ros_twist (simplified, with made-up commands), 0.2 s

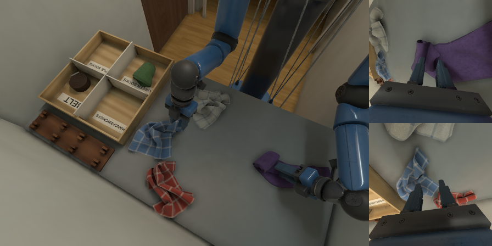R 442 -274 116, 24 -5 -97, 23 97 1, 39. L 459 127 39, -29 -56 -78, 35 69 -63, 28. Base. Camera 660 -139 731, -33 -17 -93, -36 93 -4

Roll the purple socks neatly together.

right_twist: {linear: {x: 0.000, y: 0.000, z: 0.000}, angular: {x: 0.00, y: 0.00, z: 0.00}}
right_gripper: {position: 0.039}
left_twist: {linear: {x: 0.009, y: 0.015, z: 0.020}, angular: {x: 0.33, y: -0.17, z: 0.00}}
left_gripper: {position: 0.035}
cmd_vel: {linear: {x: 0.000, y: 0.000}, angular: {z: 0.00}}
